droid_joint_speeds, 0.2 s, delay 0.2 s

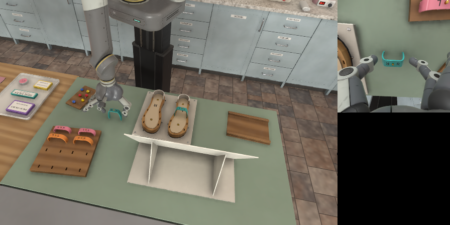R joints -20 53 -1 125 23 3 65, 426 127 57, 0 0 -100, 35 -94 0, 80, tips 0 -53 176, 30 125 157, 0 50 178, -30 124 157. Torso joints 959. Base. Camera 919 664 847, -59 -30 -75, -51 86 6

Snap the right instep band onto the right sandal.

[-0.01, 0.13, 0.03, -0.04, 0.05, -0.12, 0.04, 0.47, 0.000, 0.000, 0.000, 0.000, 0.000, 0.000, 0.000, 0.000, 0.000, 0.000, 0.000, 0.000, 0.001, 0.000, 0.000, 0.00]
